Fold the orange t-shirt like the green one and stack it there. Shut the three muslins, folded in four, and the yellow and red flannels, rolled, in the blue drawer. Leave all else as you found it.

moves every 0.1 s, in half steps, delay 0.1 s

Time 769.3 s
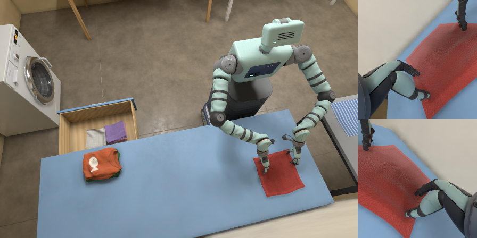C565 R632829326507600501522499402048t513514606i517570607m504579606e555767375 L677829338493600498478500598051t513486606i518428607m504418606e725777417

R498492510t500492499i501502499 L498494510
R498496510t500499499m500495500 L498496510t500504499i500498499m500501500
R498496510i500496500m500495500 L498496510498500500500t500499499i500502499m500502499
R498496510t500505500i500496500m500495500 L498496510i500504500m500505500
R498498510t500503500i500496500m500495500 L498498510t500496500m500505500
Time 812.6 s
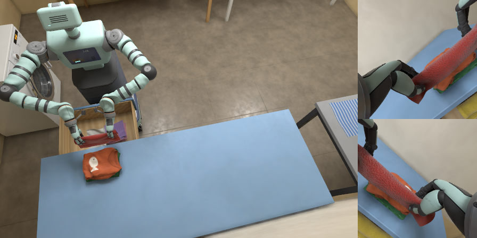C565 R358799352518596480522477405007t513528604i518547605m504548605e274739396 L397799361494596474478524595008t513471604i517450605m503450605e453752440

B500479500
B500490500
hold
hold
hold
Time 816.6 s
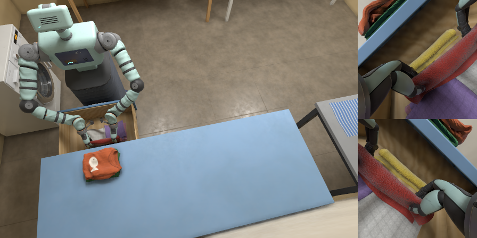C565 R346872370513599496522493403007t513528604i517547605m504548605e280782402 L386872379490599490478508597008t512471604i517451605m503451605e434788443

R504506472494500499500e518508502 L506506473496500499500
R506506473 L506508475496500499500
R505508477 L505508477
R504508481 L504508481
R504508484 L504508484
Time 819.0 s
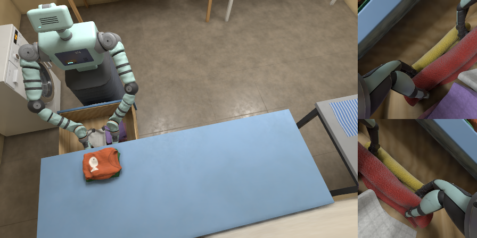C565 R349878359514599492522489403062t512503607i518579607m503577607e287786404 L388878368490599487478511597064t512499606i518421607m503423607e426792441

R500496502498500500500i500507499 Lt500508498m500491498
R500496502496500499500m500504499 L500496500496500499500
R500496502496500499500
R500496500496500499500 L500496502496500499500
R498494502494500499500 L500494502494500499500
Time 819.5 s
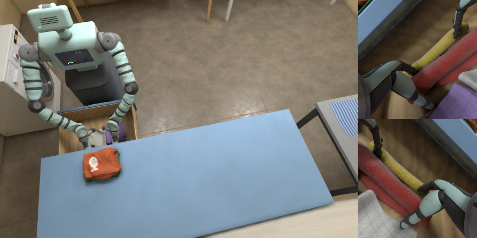C565 R349878359515598490521487403080t512493604i518586605m503585605e287787405 L388878368491598484478514597079t512507604i518415605m503415605e426792441

R500492502492500498500 L500492502492500498500
R499490504492500498500 L499488504492500498500
R497486503492500498500t500503500i500498500m500497500 L499486504492500498500t500496500i500502500m501503500
R499480506490500498500t500509500i500493500m500491500 L499482506490500498500t500491500i500508500m501509500
R499476506488500497500t500512500i500489500m500488500e488496497 L499476506488500497500t500487500i500511500m500513500
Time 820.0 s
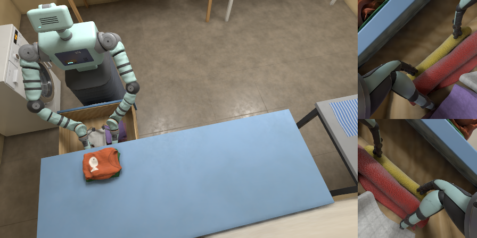C565 R348876359516597482521479405074t513496605i518583606m503582605e284788405 L388876368493597476478522595073t513503605i517418606m504418605e428794444

R498470510487500495500t500511500i500489500m500488500e484494496 L498470510486500497500t500489500i500510500m500512501e515496506
R495466513486500497500t500504500i500497500m500495500 L498466516486500497500t500495500i500503500m500505500
R493464521488500497500t500504500i500496500m500497500 L499464522488500497500t500497500i500504500m500503500
R489462528490500498500t500503500i500499500 L497464530490500498500t500497500i500501500m500501500
R483460537494500499500t500507500i500496500m500498500 L497458540t500492500i500503500m500502500
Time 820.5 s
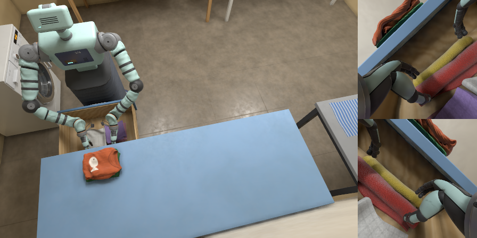C565 R347867363519594471521468408053t513507605i518573606m503572605e276786405 L388867373495594466479533592052t513493605i517428606m504429605e435793448

R479456547496500501500t500503500m500495500e461488499 L499456551497500497500t500496500i500502500m500505500
R472452553496500501500t500504500i500496500m500495500e457486500 L503452558495500497500t500496500i500503500m500505500
R464448558496500501500t500504500i500496500m500495500e450488503 L508448565495500497500t500496500i500504500m500505500
R458446558495500503500i500496500m500495500e445488508 L512446573497498495500i500504500m500505500e543490536
R452444557493502503500t500504500i500495500m500495500e444488512 L518444574497498495500t500496500i500504500m500505500e543486538
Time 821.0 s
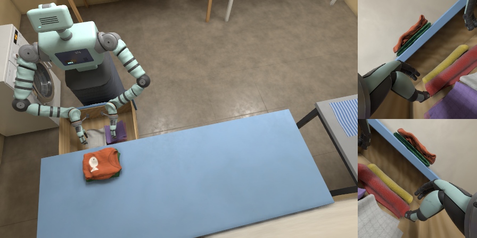C565 R338854377518593467521464409041t513513605i517567606m503565605e262783406 L389854389499593462479537591040t513486605i517432606m504435605e447791457

R448444556493502503500t500504500i500495500m500495500e444486514 L522444573497498495500t500496500i500505500m500505500e544484543
R445446553495502503500t500504500i500494500m500495500e443484516 L527446572497498495500t500496500i500505500m500505500e543484545
R442450546495502503500t500504500i500494500m500496500e445482518 L530450568497498493500t500496500i500506500m500504500e539482546
R443456544495502505500t500504500i500493500m500495500e448484521 L531456562497498493500t500496500i500506500m500505500e535480545
R448464539495502505500t500504500e454486520 L530464556495498495500t500496500i500506500e532480540
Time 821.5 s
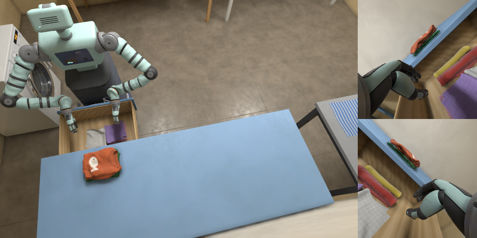C565 R323839391515591462520459411028t513518605i517559606m503558605e246778411 L397840407504591459480541589027t513481605i517440606m504442605e458786469

R454472533495502503500t500505500i500494500m500495500 L528472549495498495500t500498500i500503500m500501500
R464480523496502501500t500505500 L524480538t501493498i500505498m500502499
R474486517t500505500 L517486526t500496500i500504500m500503500
R486492509t500504499i500496499 L509492514t500498500i500503500m500501500
R495496503t500502500i500500499 L503496505t500496499i500504499m500501499
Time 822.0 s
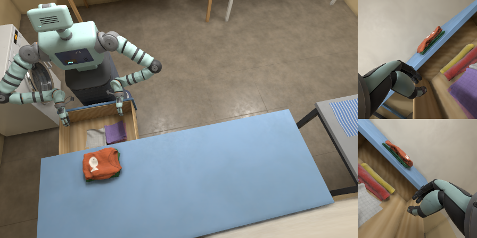C565 R315835396513590459520457412016t513524605i517553606m503554605e239776415 L403835416506590457480543588017t513475604i517446605m504446605e463782477

Rt500501500 Lt500501500i501500500m499500500
L498498500498500500500t500497500i500502500m500502500
Lt499501501i500499501m500501501
Lt500499500i500501500m501500500
Lt500501500i500499500m500501500 B499500500
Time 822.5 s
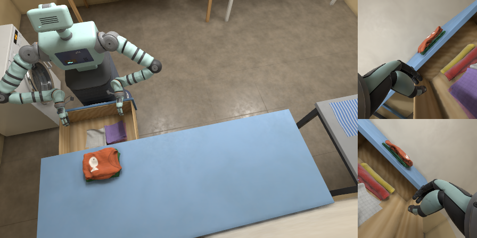C565 R315835396513590459520457412015t513525605i517553605m503553605e239776415 L402835416506590457480544588014t513474604i518447605m504447605e463783477

Lm500501500 B490500500
B475500500
B461500499
L496490516 B453500499
Lm500499500 B453500499
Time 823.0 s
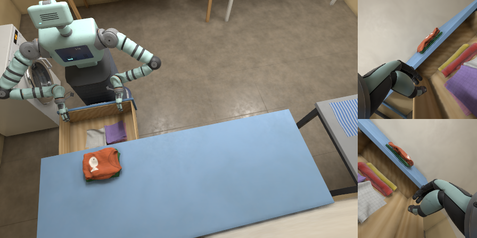C565 R311834411513590459520457412015t513525605i517553605m503553605e235776430 L399835431506590457480544588015t513474604i518447605m504447605e460783492

B461500500
B476500500
hold
hold
hold
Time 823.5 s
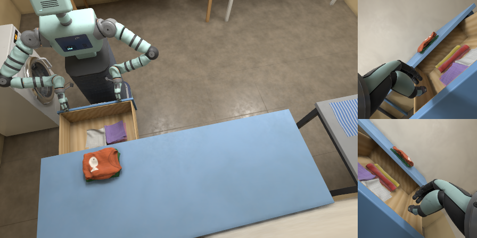C565 R309835422513590459519457412015t513525605i517553605m503553605e233776441 L396835442506590457480544588015t513475604i518447605m504447605e457782502

hold
hold
hold
hold
hold
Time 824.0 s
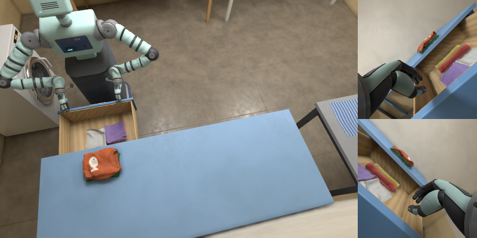C565 R308834422513590459519457412015t513525605i517553605m503553605e232776441 L396835442506590456480544588015t513475604i518447605m504447605e457783502

hold
hold
R497496514498500500500t500501500i500501501 L497496514t500499500i500501500m500501500
R494498527496500501500i500499501m500498500 L492498527497500497500t500495499i500504499m500502499
R489502539493502503500t500504499i500499500m500499500 L489502539495498495500t500499500i500501500m500501500
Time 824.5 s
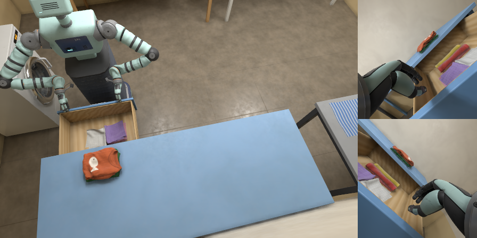C565 R308835424513590458520456412015t513526605i517554606m503553605e232778442 L396835444507590456481545587013t513473604i518448605m504447605e457784504

R487508546491502502500t500508498i500496498m500497499 L487506546493498494500t500496499i500503499m500501499
R489512551487502501500t500501500i500498500m500499500e500542529 L487510548489498495500t500502500i500499500m500499500e488530528
R489518549484502498500t500503499i500497499e503544531 L487518548487498495500t500498500i500502500m500501500e486532528
R491528541482500498500t500498501i500501501m500499501 L491528541485498495500t500501501i500500501m500501501e484534527
R493538533482500496500t500498500i501500500m500501500 L493538533483500494500t500498501i500503501m500504501e481534522
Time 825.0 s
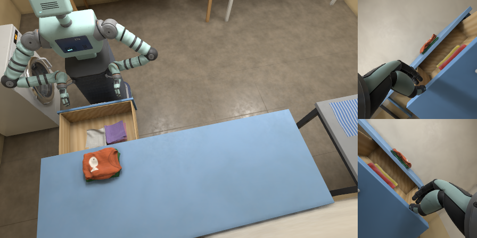C565 R305839436512584447518445418008t513530604i517550605m504551605e232789451 L393839456512584447481554582010t513472604i518450605m504448605e453793512

R495546521482500496500t500502500i500499500m500499500e503546542 L495546521480500496500t500501500i501500500m500499500e480532516
R498548510480500496500t500500501m500497500e502544546 L498548510482500496500t500494499i500504499m500502499
R500548500482500496500t500501500i500499500m500499500e506536538 L500548500484500496500t500499500i500502500m500501500
R501544494486500497500t500504499i500497499m500497499e510530529 L502544492486500497500t500495499i499504499m500503500
R503530486t500501500i500501501m500499500e508516510 L503530486t501493498i500505498m500503499
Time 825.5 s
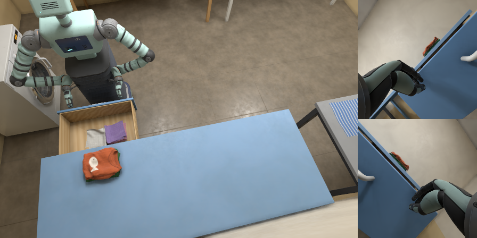C565 R305852438515573434516432428006t513531604i518549605m504549605e233800461 L392852457515573434484568572004t513469604i518453605m504451605e447801514

R504514480t500504499i500499499m500498499 L504514482498500500500t500501500i500499500m500501500
R503502486t500506498i500497499m500498499 L503502488
Rt500499500i500501500m500500501 L501498496
Rt500501500i500499500m500499500
Rt500503499i500497500m500499500
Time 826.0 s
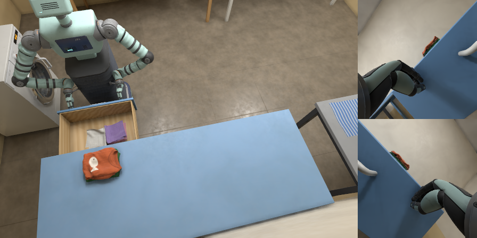C565 R305855435515573434516432428002t513534603i518549604m504548605e234801460 L393855454515573433484568571005t513469604i518452605m504452605e446802513

Rt501507498i500495499m500497499
R500498498t500496501i500501501m500501500 L500498498
R499498494498498500500i500502501m500502501 L501498496
R500498492 L502496492
R503498488500500500500 L503496488
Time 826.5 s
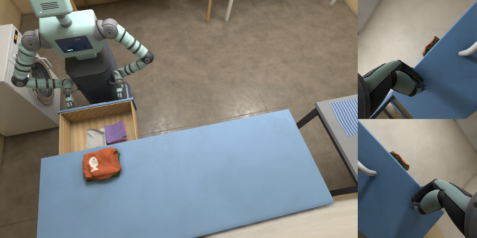C565 R305854434515573433516431429002t513532604i518548605m504544604e234800460 L393854454515573433484569571004t513470604i518452605m504454604e446802512

R504498482m500505502 L504498484
R504498480m500506502 L504500480502502500500
R505498477m500507502 L505500477m500496501
R507498471m499507503 L506498473m499496502
R507498467m499508503 L507498469m499495502
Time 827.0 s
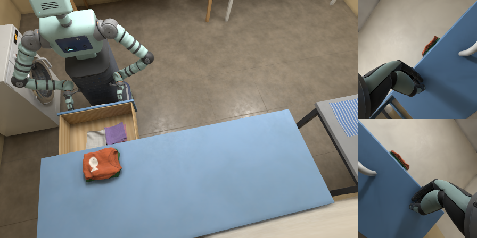C565 R306855429515573433516431429003t513531604i518548605m504545604e235799457 L394855449515573434484568572004t513470604i518452605m504454604e447800509

R508498463m499508503e512488476 L508498465
R510498457m499508503e514486472 L509498459m500495502
R511496453m500509503e512488474 L510496455
R511496451e512488474 L511496453
R510496447e514486474 L511498449
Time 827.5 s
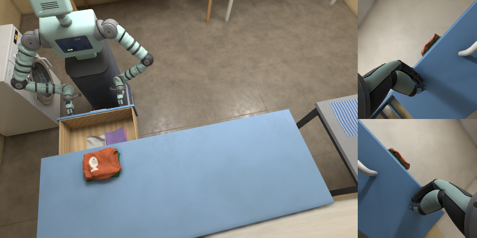C565 R309855418515573433516432429004t513531604i518548605m503547605e239797451 L397855437515573434484568572005t513470604i518452605m503452605e446799503

R512496445m500508503e516484473 L512496447
R513494443e518484473 L512496445
R513494441m499508503e518486473 L512498445
R515496442e520486474 L512498445
R515496444e522486474 L512498445
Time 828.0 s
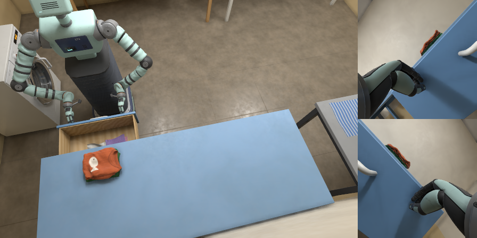C565 R312855403515573433516432429005t513531604i518548605m503549606e243793445 L400855422515573433484568572005t513470604i518452605m503451606e445796494

R513496443e522486474 L512496445m500496501
R513496441e522486476 L512496445
R513496441m500506501e523488479 L512498445
R513496443e525488479 L512498447
R513494443e528488478 L512496447
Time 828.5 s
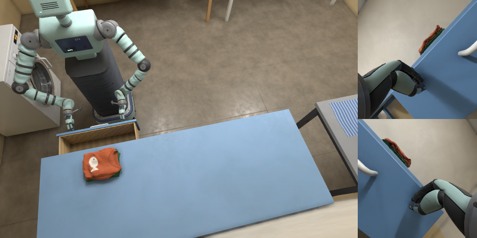C565 R316855388515573433516431429005t513531604i518548605m503549605e250790439 L404855407515573434484568572006t513470604i518452605m504451605e442793486

R513494443e527488479 L512496445m500497501
R513496443m500505502e529490482 L512496445m500497501
R512496445e531492482 L511498449
R514496448e530492484 L511498451
R513496450e532494487 L511496451m499498501
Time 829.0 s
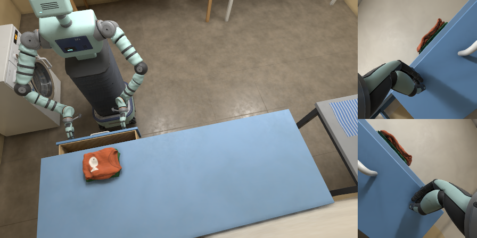C565 R319855373515573433516431429005t513531604i518548605m503549605e257788434 L407855392515573433484568572006t513470604i518452605m504451605e437791478

R513496452e531494489 L511496453
R510496455 L510496457
R511496459 L509498461
R510496463m501505501e523508499 L510498465m500498501
R509496467 L509498471
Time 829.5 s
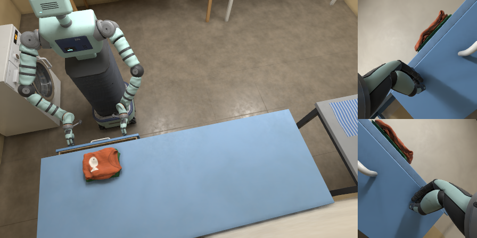C565 R322854361515573433516431429005t513531604i518548605m503548605e264788432 L409855381515573434485568572005t513470604i518452605m503452605e432790472

R506496473 L506496475e480496481
R507496477m500505502 L505496479e480496481
R507496479 L504498482e483498486
R506496483 L504498484m501498501
R505498487 L503498488
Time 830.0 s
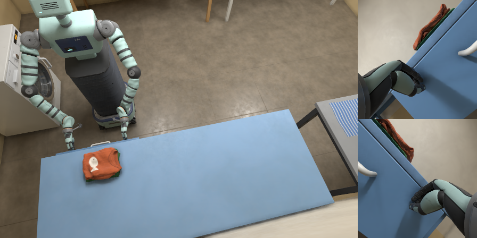C565 R323854355515573433516431429004t513531604i518548605m504548605e268788432 L411855375515573434484568572005t513470604i518452605m503452606e428789469

R502498490 L502498492
R501498494
L500496498
Rm499506503
Lm499498500
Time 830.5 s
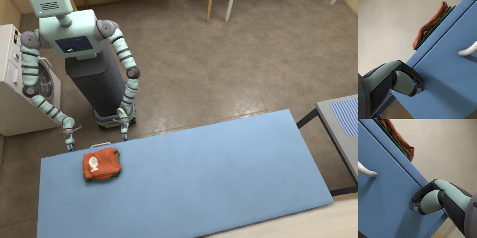C565 R324854354515573433516431429005t513531604i518548605m504548605e269788432 L411855373515573434484568572005t513470604i518452605m504452606e427789468

hold
R501498494 L500498498500498500500
R503498488502500500500 L501498494
R501500486 L502498492
R501500488 L502498492
R500500490 L502498492m500501500
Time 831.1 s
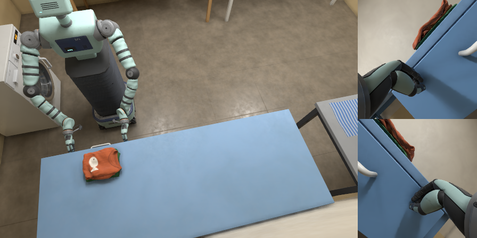C565 R324854352515573433516432429004t513531604i518548605m503548606e271788432 L412855372515573434484568571006t513470604i518452605m503451606e425789467

R500500490m500506501 L502496492
R500500490 L502496492
R502500490 L499498494
R502500490 L499498494
R502498490 L501496494
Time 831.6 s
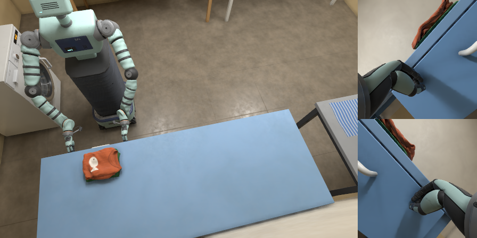C565 R324854350515573433516432429004t513531604i518548605m503547605e273789432 L412855370515573434484568572005t513470604i518452605m503452606e423790466

R502498492m500507502 L501496494
R502498492m500508503 L501498494
R502500492 L501498494
R502500490 L501498494
R502500490m499511504 L501500494
